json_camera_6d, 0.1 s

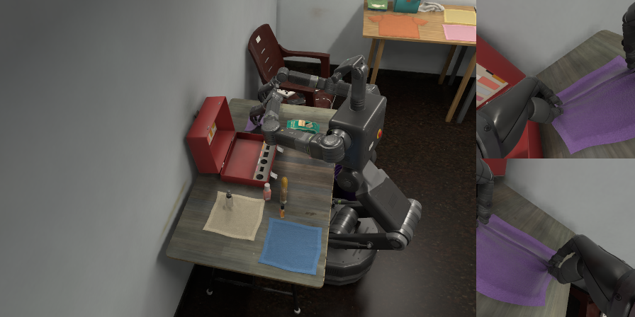R 160 -349 2410, 1 76 65, -97 -15 20, 1, tips 16 34 125, 22 50 125, 8 50 125, -12 47 121, -28 49 109. L 112 -225 2289, 6 64 76, 97 14 -19, 0, tips 16 -36 125, 21 -52 126, 2 -49 124, -13 -47 122, -28 -49 109. Base. Camera 2257, -4 -71 -71
{"right": {"position": [0.160, -0.349, 2.410], "rotation": [-0.248, 0.627, -0.738, -0.969, -0.150, 0.198], "gripper": 0.001, "thumb": [0.016, 0.034, 0.125], "index": [0.022, 0.050, 0.125], "middle": [0.008, 0.050, 0.125], "ring": [-0.012, 0.047, 0.121], "little": [-0.028, 0.049, 0.109]}, "left": {"position": [0.112, -0.225, 2.289], "rotation": [0.234, -0.753, 0.615, 0.971, 0.144, -0.193], "gripper": 0.000, "thumb": [0.016, -0.036, 0.125], "index": [0.021, -0.052, 0.126], "middle": [0.002, -0.049, 0.124], "ring": [-0.013, -0.047, 0.122], "little": [-0.028, -0.049, 0.109]}, "base": [0.000, 0.000, 0.000]}

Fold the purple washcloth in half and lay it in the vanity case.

{"right": {"position": [0.158, -0.369, 2.390], "rotation": [-0.247, 0.627, -0.739, -0.969, -0.148, 0.198], "gripper": 0.000, "thumb": [0.022, 0.079, 0.099], "index": [0.017, 0.023, 0.111], "middle": [0.005, 0.040, 0.119], "ring": [-0.012, 0.048, 0.121], "little": [-0.027, 0.049, 0.109]}, "left": {"position": [0.111, -0.245, 2.268], "rotation": [0.241, -0.747, 0.619, 0.969, 0.149, -0.197], "gripper": 0.000, "thumb": [0.022, -0.081, 0.099], "index": [0.018, -0.025, 0.112], "middle": [0.005, -0.040, 0.118], "ring": [-0.013, -0.047, 0.122], "little": [-0.028, -0.049, 0.109]}, "base": [0.000, 0.000, 0.000]}
